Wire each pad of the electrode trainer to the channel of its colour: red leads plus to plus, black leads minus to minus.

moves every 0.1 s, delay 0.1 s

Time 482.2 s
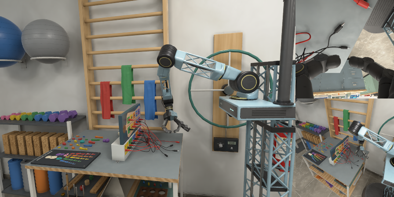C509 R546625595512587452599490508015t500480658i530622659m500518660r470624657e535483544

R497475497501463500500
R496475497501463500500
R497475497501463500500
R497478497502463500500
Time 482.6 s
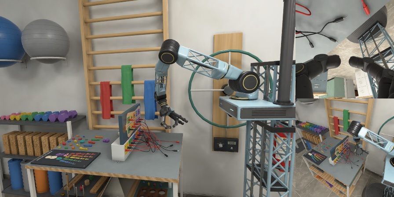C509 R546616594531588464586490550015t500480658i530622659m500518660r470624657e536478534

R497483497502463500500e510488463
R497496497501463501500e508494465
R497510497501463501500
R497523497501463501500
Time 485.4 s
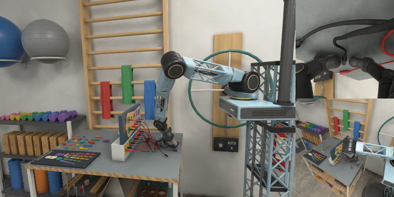C509 R542653592530585544428490569014t500481657i530625657m500518660r470624657e536500497

Ri500501499
Ri500499501
Rt500499502i500498502m500499500
Rt500503501m500495500
hold
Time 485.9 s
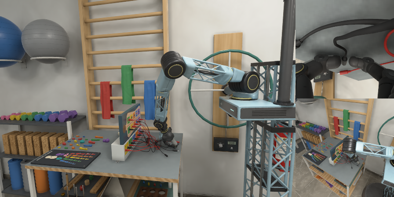C509 R542653592530585543428490569014t500481657i530626656m500518660r470624657e536500497

Rt500504501m500495500
Rt500503501m500495500
Rt500503501m500495500
Rt500499500i500499501m500497498
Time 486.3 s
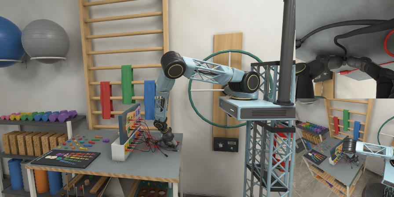C509 R542653592530585543428490569005t500484657i530625657m500513661r470624657e536500497

Rt500502499i500493506m500494496r500495504
Rr500493506
R500498500i500493506m500494497r500493506
R500494500i500492506r500492506
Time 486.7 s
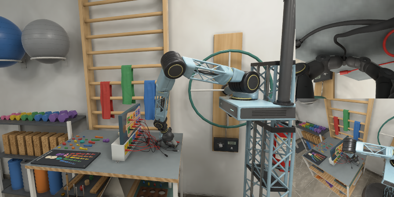C509 R542653592530585543428490569005t500484657i530621660m500512660r470620661e536500497

R500490501i500492506r500492506
R500488501i500492506m500496498r500492506
R500492500t500502500i500493505m500497499r500494504
Ri500496503r500498501
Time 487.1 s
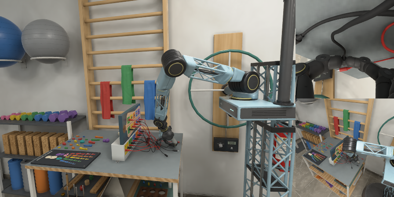C509 R542650593530585544428490569005t500484657i530613666m500512660r470612667e537497497

Ri500499500r500501499
Rt500502499i500501499r500501499
hold
R500499500
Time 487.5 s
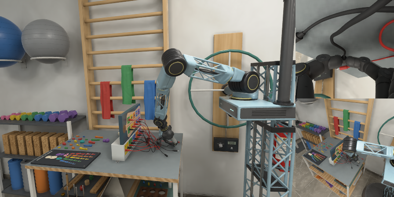C509 R542650592530585544428490569004t500484658i530609669m500511660r470610668e537497497

Rt500503499i500501499m500496498r500501499
R501493500501503500500t500505497m500492496r500501500
R502485501501507500500t500508496i500496502m500488494r500496502
R504469501501513501500t500509495i500492505m500487492r500492505
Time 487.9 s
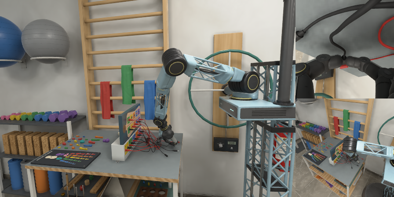C509 R542648592531585544430489571004t500484658i530610668m500511660r470611668e537496496

R506455501501519501500i500492505m500486492r500493504e510475494
R505450500502524501500i500492505m500485491r500492504
R504454498502528500500t500511493i500493504m500482489r500493503
R501464496502532500500t500513492i500494503m500480487r500493503
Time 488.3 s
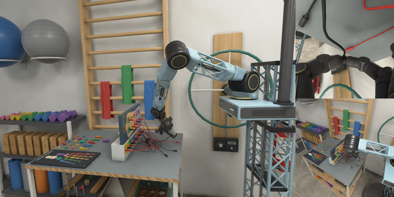C509 R545629592542584534457486589004t500484659i530600674m500511660r470600674e541486494

R498472496502535500500m500479487
R496478495503536499500t500514491m500478486
R495481494503536499500t500515491i500501499r500501500
R496482494502537499500t500515490i500502499m500477485
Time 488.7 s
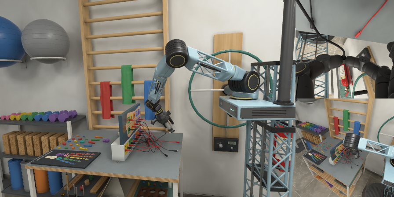C509 R544619589553584514503482598004t500484659i530596676m500511661r470597675e540486498

R497481495502537499500t500516489m500477484r500502499
R496481495502537498500m500476483
R496481494502537498500e493501524
R496482494501537498500e494499524
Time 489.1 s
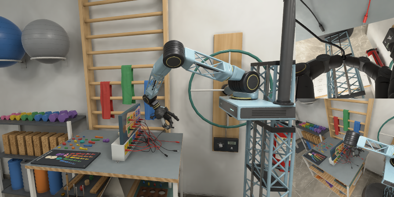C509 R542612587556583492545478587004t500484659i530599675m500511661r470598674e538486504

R496482495501537498500t500518488i500499500m500474482r500499501e495498525
R493483495500537497500e495497527
R490485495500537497500i500498501m500473481r500497501e496496526
R486487496500537497500e497495525
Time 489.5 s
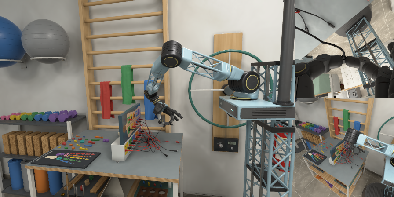C509 R540605584548582467580475554004t500484659i530598675m500511661r470598675e536485513

R482490497500537497500t500519487i500498501m500473480r500497501e497497524
R479491497499537498500e498497522
R478492497499537498500
R479491497499537498500
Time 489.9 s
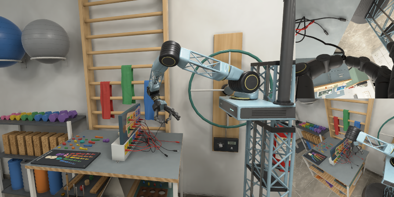C509 R531600582526580446596471502004t500484659i530596676m500511661r470595676e535483523

R479491497499537497500
R478491497498537498500e503491509
R478492497498537498500
R478492497498537498500
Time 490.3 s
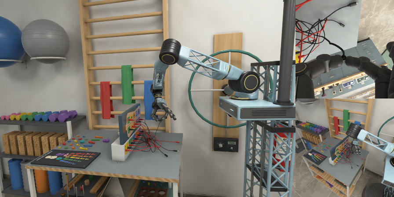C509 R522597580499579439583467456004t500484659i530595676m500511661r470595676e537479527

R477492497498537499500
R475493499497536499500e507486495
R472495501497536499500e506489492
R469498503497536499500e506490489
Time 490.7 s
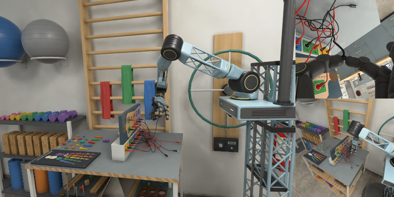C509 R511594580471577444551463422004t500484659i530595676m500511661r470595676e539474525

R467498503497536500500e507489486
R466499504498536501500
R465500504498535501500
R465502505498530501500
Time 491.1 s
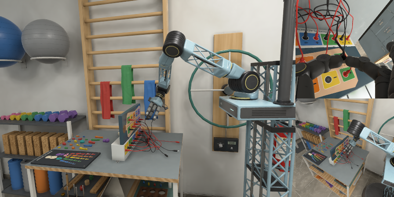C509 R498593582450576458514459410004t500484659i530595676m500511661r470595676e541470521

R466503506498522501500e502501485
R472504506500514500500
R480504504500507500500
R489503501
